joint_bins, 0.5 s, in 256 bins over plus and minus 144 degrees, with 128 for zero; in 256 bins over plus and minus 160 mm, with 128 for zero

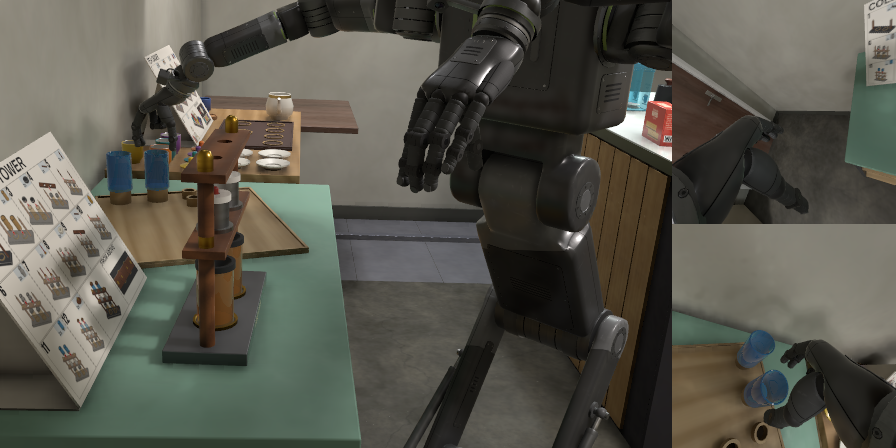R joints 96 106 -121 68 68 -37 49, 195 -828 146, 0 0 -100, 36 -93 0, 74, tips 15 2 125, 24 91 125, 6 91 126, -10 40 66, -21 39 59. L joints 114 49 -110 109 71 -65 66, 510 199 345, 0 0 -100, -100 0 0, 96, tips 15 12 123, 21 -106 124, 4 -106 125, -13 -107 122, -28 -104 102. Torso joints 379. Base. Camera 1139 632 528, -70 -65 -31, -69 72 4

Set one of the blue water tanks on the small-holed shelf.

127 125 121 125 130 134 132 199 128 128 128 128 128 128 128 128 128 128 128 128 128 128 128 128 128 128 128 128 128 128 255 128 128 128 128 128 128 128 128 128 128 128 128 128 128 128 128 128 128 128
